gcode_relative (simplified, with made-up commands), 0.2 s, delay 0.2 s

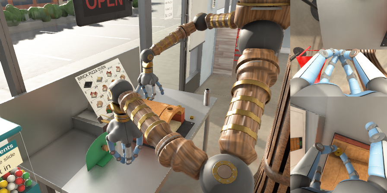R 709 -146 130, 0 0 -100, -90 43 0, 21, tips 0 -20 178, 116 0 177, 0 20 178, -117 0 177. L 452 478 199, 0 0 -100, 71 -71 0, 5, tips 0 12 179, 13 0 180, 0 -12 179, -14 0 180. Base. Camera 31 1024 787, 47 -77 -43, -86 -50 -4

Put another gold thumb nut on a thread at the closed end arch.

T1 G91 G1 X-0.6 Y-0.4 Z-1.9 A0.0 B0.0 C0.0 S19.7
T1 M100 (thumb) 0.0 -9.0 4.7
T1 M100 (middle) 0.2 12.5 6.4
T2 G91 G1 X0.0 Y0.0 Z0.0 A0.0 B0.0 C0.0 S4.0
